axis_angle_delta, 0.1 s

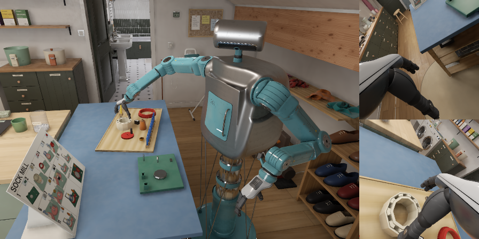R 463 -604 98, 1 -1 -100, 48 -88 1, 96, tips 15 -19 119, 21 112 120, 4 113 121. L 191 365 90, -14 -3 -99, -99 -5 14, 96, tips 15 12 123, 21 -106 124, 4 -106 125. Base. Camera 725 846 794, -38 -81 -45, -91 42 1

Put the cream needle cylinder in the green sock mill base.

right position: 0.0 0.7 -1.0; rotation: 0.71 0.70 0.04 0.2; thumb: 0.0 0.0 0.0; index: 0.0 0.0 0.0; middle: 0.0 0.0 0.1
left position: 0.0 0.0 0.0
